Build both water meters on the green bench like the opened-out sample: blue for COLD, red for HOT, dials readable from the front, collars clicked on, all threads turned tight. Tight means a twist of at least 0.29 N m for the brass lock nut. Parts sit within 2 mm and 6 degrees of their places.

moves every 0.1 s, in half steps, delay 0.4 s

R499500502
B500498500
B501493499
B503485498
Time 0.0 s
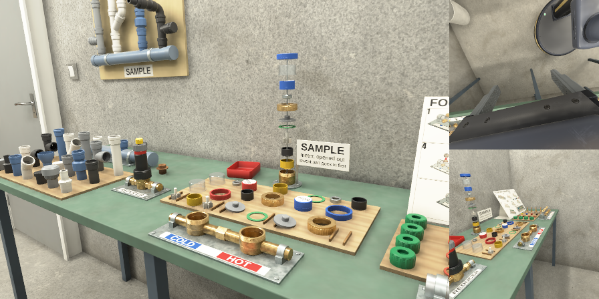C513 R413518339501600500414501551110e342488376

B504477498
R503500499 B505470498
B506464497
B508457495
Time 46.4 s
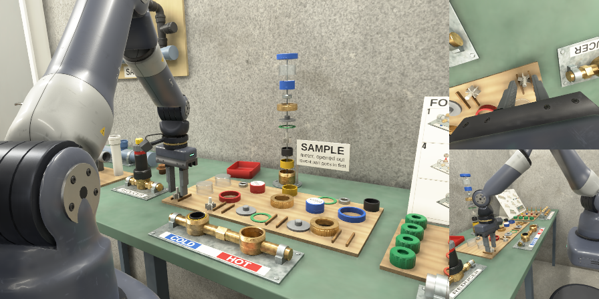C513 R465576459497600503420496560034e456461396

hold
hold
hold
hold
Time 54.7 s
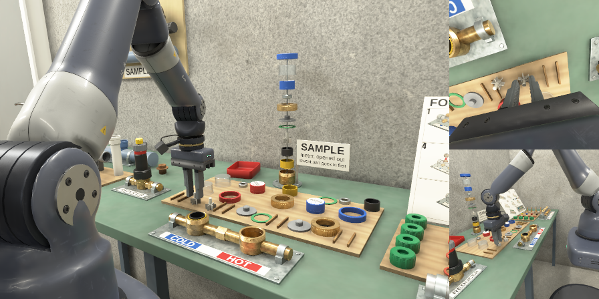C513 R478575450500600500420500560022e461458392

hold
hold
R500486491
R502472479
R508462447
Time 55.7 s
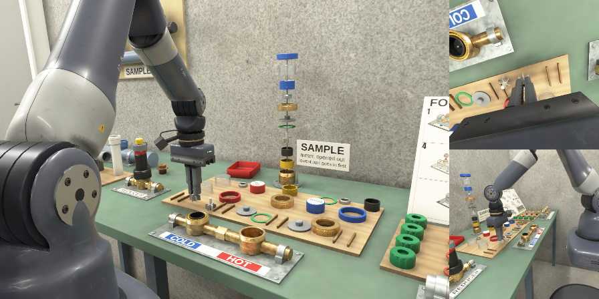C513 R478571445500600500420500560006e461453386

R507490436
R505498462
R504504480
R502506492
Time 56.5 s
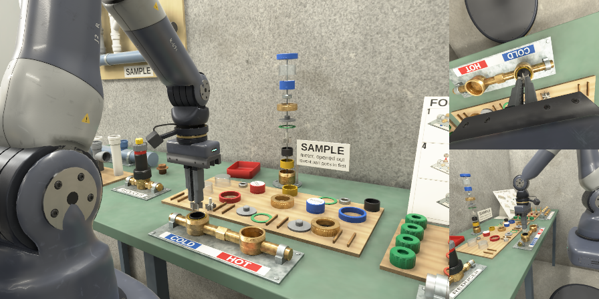C513 R482563413500600500420500560006e458441362

hold
hold
R500500500
R499500502
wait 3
R499506497
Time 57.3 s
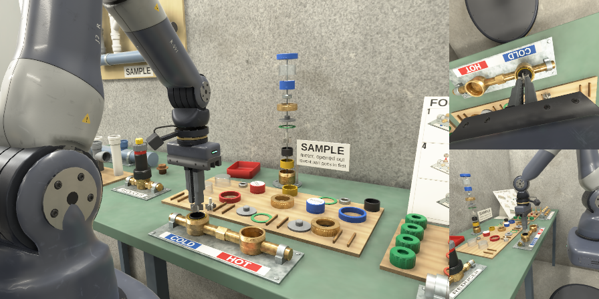C513 R482564413500600500420500560006e458441363

R499512497
R500512500
R500510500
R501510498
R499512497
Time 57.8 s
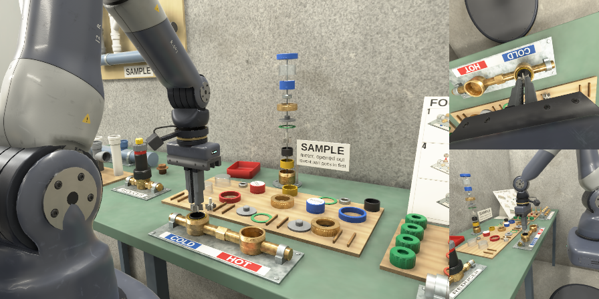C513 R482565413500600500420500560006e458442363

R501512498
R501510498
R501510498
R500510500
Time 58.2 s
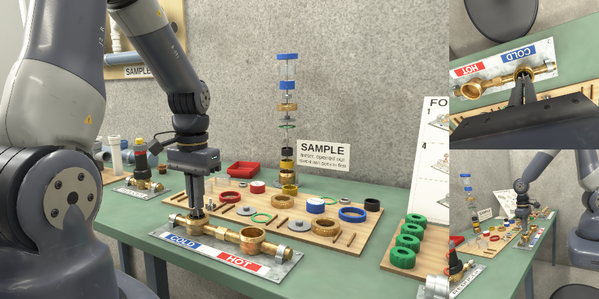C513 R482567413500600500420500560006e459442365

R500506500
hold
hold
R501500498500500500514
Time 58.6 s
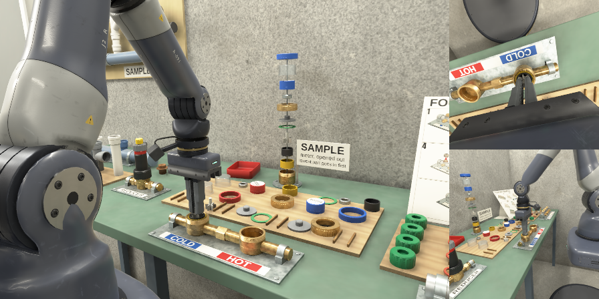C513 R482570413500600500420500560006e460443367

hold
hold
hold
R503496499500500500540
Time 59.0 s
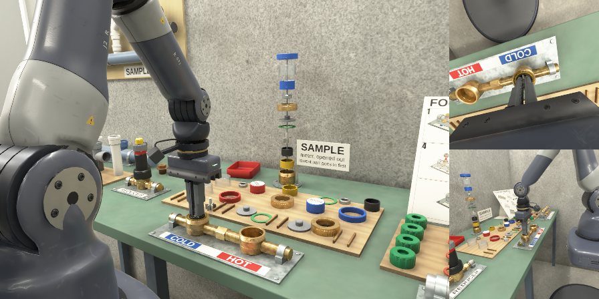C513 R482571413500600500420500560006e461444368

R514490503500500500540
R536486510500504500535
R573494521500530500500
R604508530500558500500
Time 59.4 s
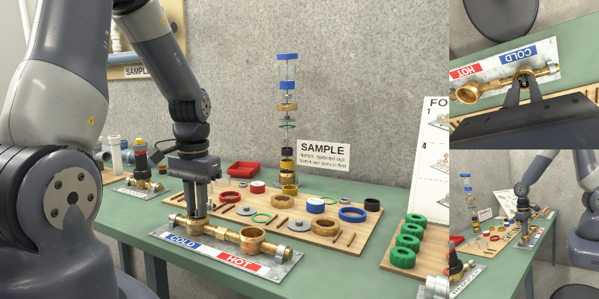C513 R482571413500600500420500560025e461444368

R620518534500582500500
R612520532501596498500
R587516524499602497500
R558510515499600497500
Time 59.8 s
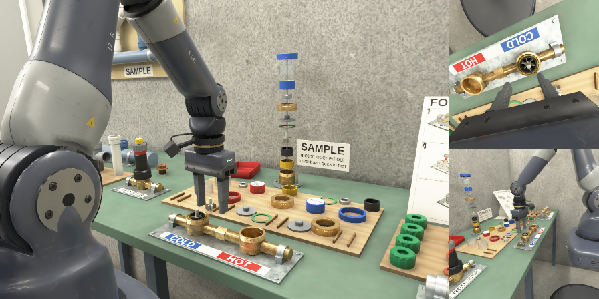C513 R494569416500600500430500572061e464445369

R532504508501590498500
R516500504501572498500
R506500501500540500500
R500500500500514500500
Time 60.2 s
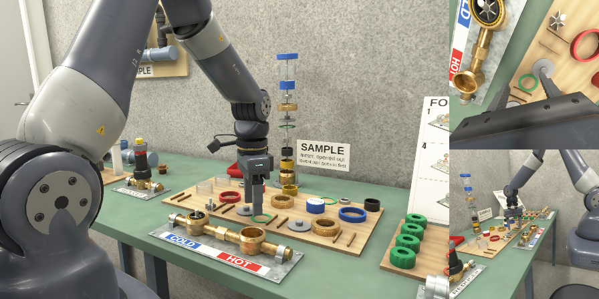C513 R515573422500600499494501600064e478453376

hold
hold
hold
hold
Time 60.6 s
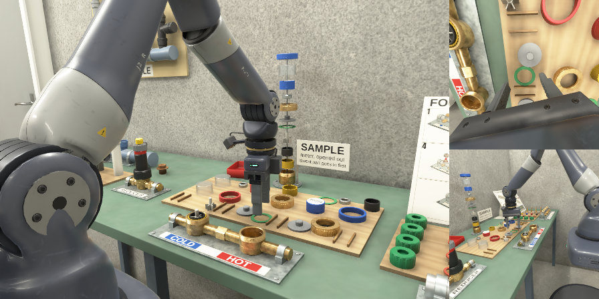C513 R519574423500600500537500593064e481455378

R500508500
R500518500
R500526500
R501526498
R499522497
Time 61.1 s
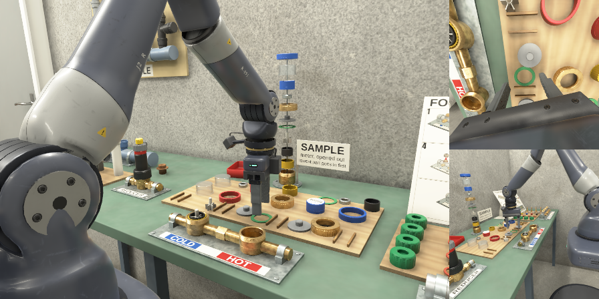C513 R518574423500600500537500593064e480455378

R501512498
R500504500
hold
R498502499500500500482
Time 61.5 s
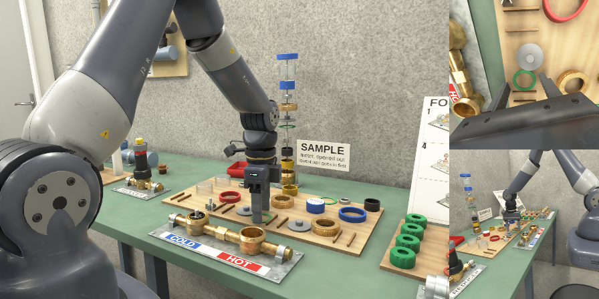C513 R519579424500600500537500593064e482457380

hold
hold
hold
hold
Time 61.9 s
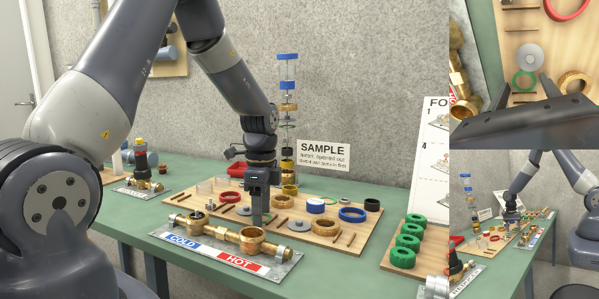C513 R519580424500600500537500593063e483458381

R500502496500500500496
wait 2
R499484497
R493466496500498500500
R462452487500478500500
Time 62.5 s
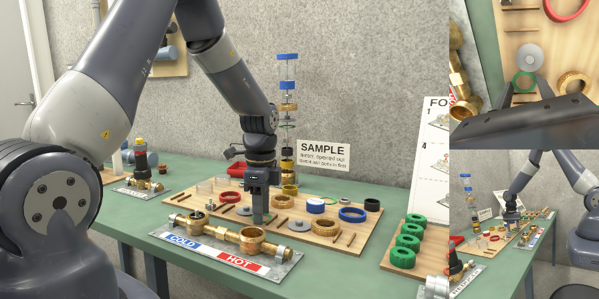C513 R518580424500600500537499593049e483458381

R425452476500456500500
R400456467500438500500
R393464466499428502500
R395472467499420502500
R409480470499418502500
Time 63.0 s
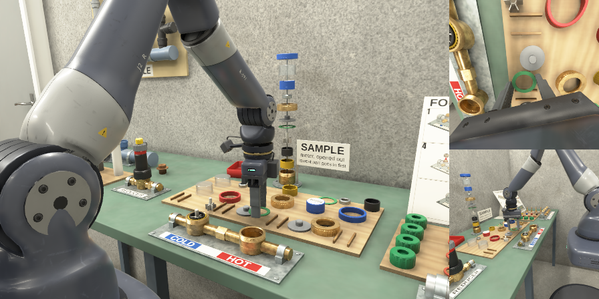C513 R515575423500600500531500595049e479454377

R434488479499418502500
R457496486499422502500
R479504493499434502500
R493508496500446500500
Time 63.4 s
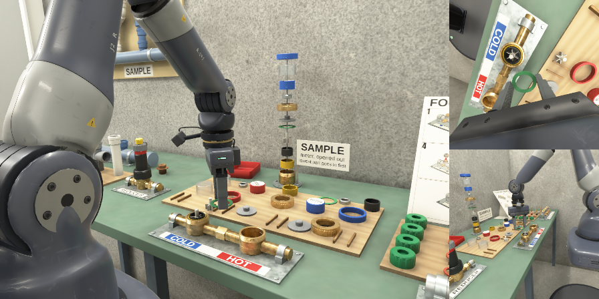C513 R493566416501600500478500598049e464444368

R499514497500468500500
R501520498
R500518500
R500514500
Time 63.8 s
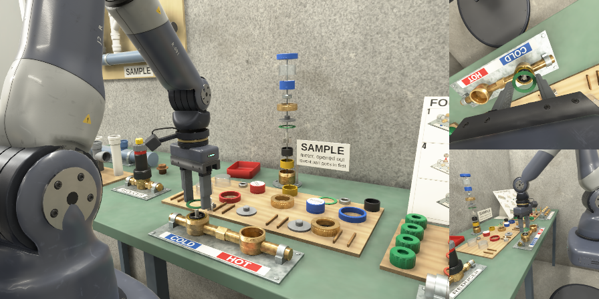C513 R482565413500600500429500570049e459442364

hold
hold
hold
R499502497
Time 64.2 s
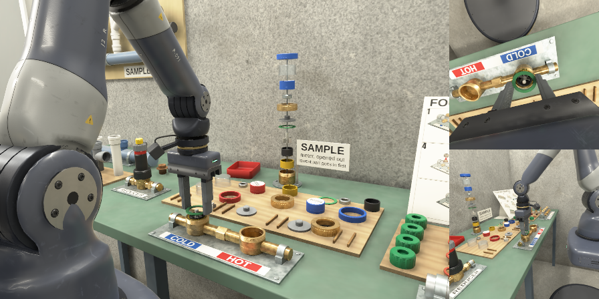C513 R482569413500600500420500560049e460443367

R499506497
R499508497
R501506498
hold
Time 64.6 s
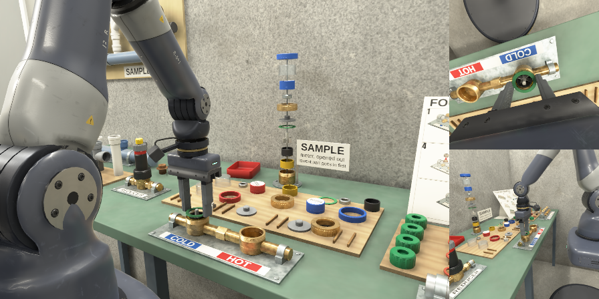C513 R482570413500600500420500560049e460443368

hold
R501500498500500500510
hold
hold
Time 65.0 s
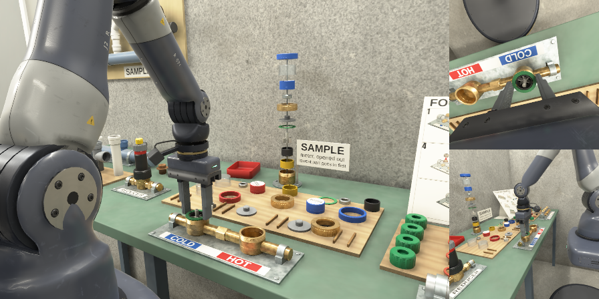C513 R482571413500600500420500560049e461444369

hold
R505494503
R515484510
R538486527
R570498551
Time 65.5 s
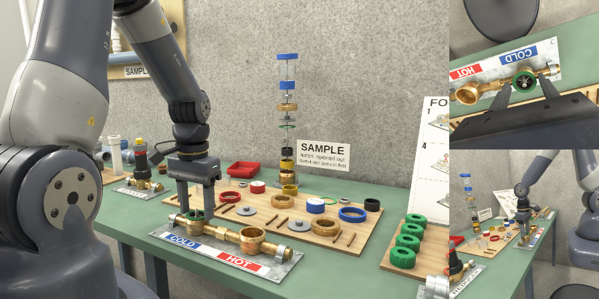C513 R482572413500600500420500560059e461444369

R592512565500500500471
R596516567
R581514557
R555510538
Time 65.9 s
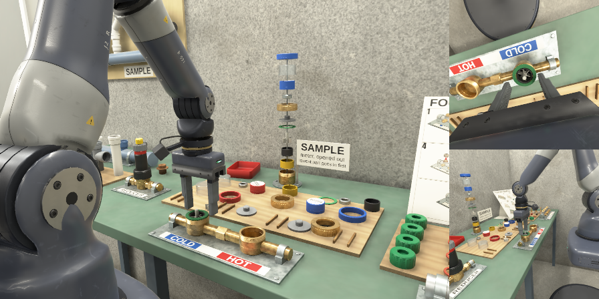C513 R486569416500600500420500560059e462444369

R534506525
R518502514
R509500505
hold
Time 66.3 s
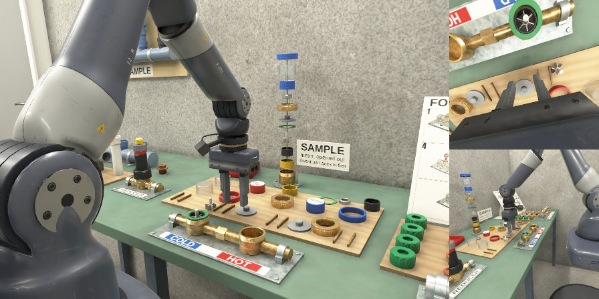C513 R505572429500600499420500560035e473453380

hold
hold
hold
hold
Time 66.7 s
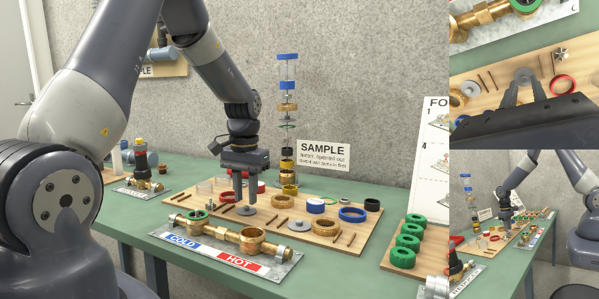C513 R510573433500600500420500560030e476456382

hold
R500512500
R500524500
R500524500
R498518499
hold
R499502497
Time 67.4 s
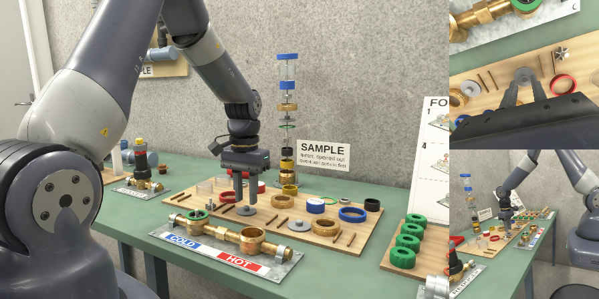C513 R510574433500600500420500560030e477456383

R499498497500500500482
hold
hold
R501500498
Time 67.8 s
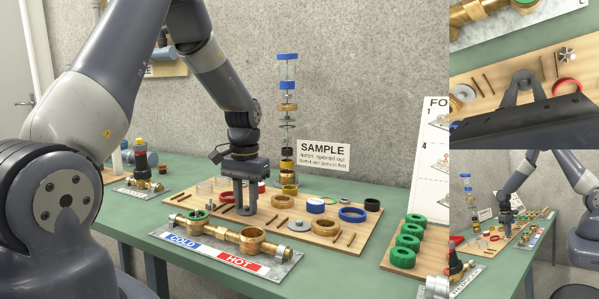C513 R510578433500600500420500560030e478458385

hold
hold
R496486495500500500495
R486470488
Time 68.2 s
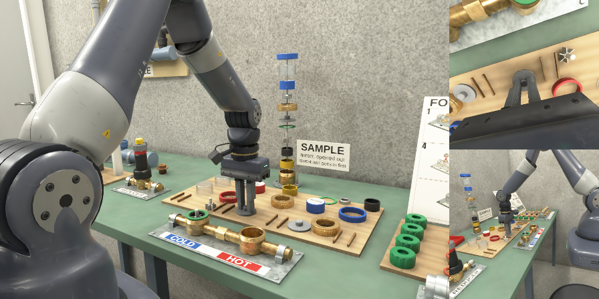C513 R510578433500600500420500560015e478458385

R463456471
R438448454
R422446443
R416450437
R421464440
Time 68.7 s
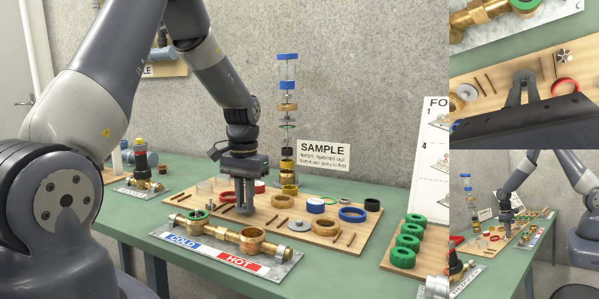C513 R509576432500600500420500560015e476456383

R432476446
R453492461
R473504479
R489510492
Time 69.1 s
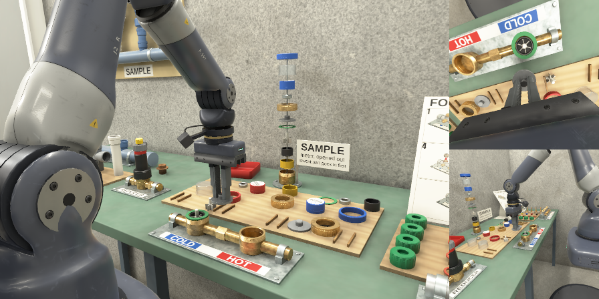C513 R494565421501600500420501560015e464445370

R496508498
hold
hold
R501500498
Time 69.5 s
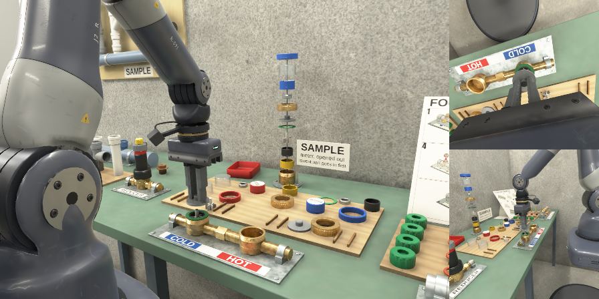C513 R483562413500600500420501560015e458441362

hold
R501502498
R501512498
R499522497
R500524500
R500518500
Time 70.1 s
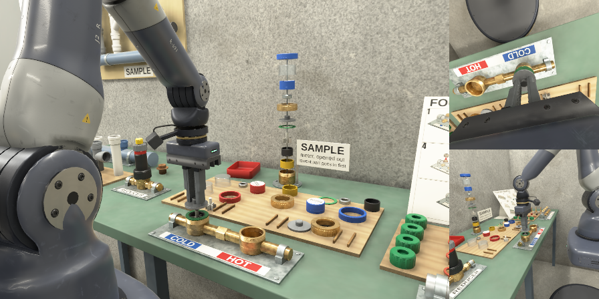C513 R482564413500600500420500560015e458441363

R501510498
hold
hold
hold
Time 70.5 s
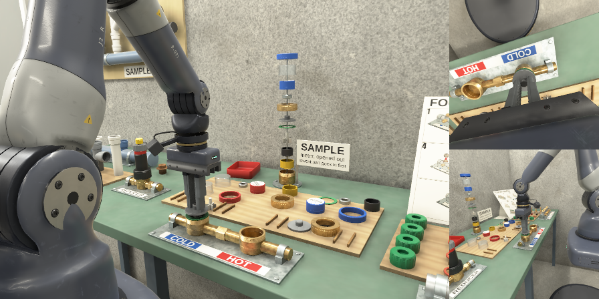C513 R482567413500600500420500560015e459443366

R500500500500500500510
R500500500502500501509
hold
R499498497500500500500
R506494501500500500540
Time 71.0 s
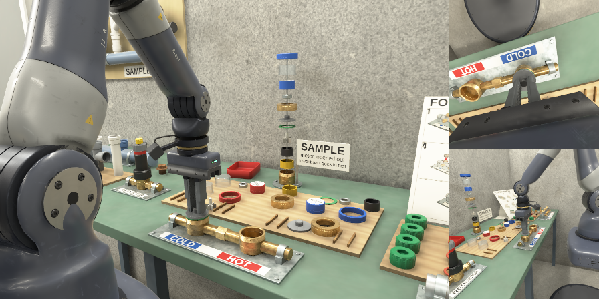C513 R482569413500600500420500560015e460443367

R518486509500500500540
R542486522500500500540
R573496541500500500540
R596506553500500500540
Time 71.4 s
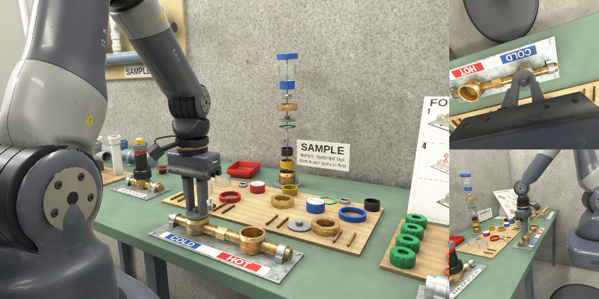C513 R482569413500600500420500560024e460443367

R604512560500500500540
R608514562500500500533
R609516563
R605514558
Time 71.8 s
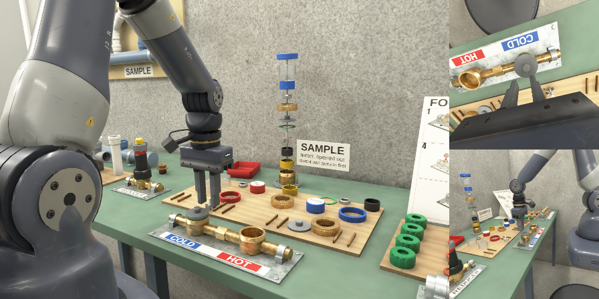C513 R491567418500600500420500560031e464445369

R596512553
R577510543
R552508530
R530502516
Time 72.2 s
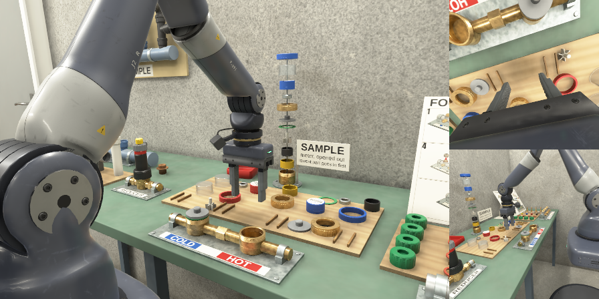C513 R515570431499600500420500560067e478455380

R516500508
R507500504
hold
hold
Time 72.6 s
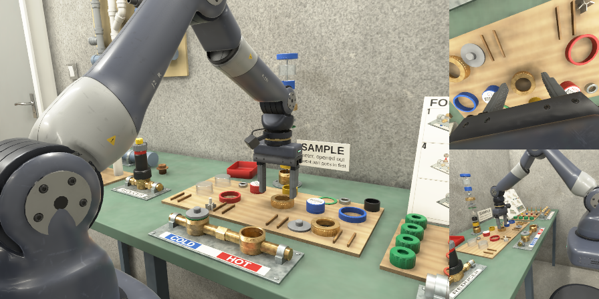C513 R532573441499600500420500560073e488466387

hold
hold
hold
R499496497
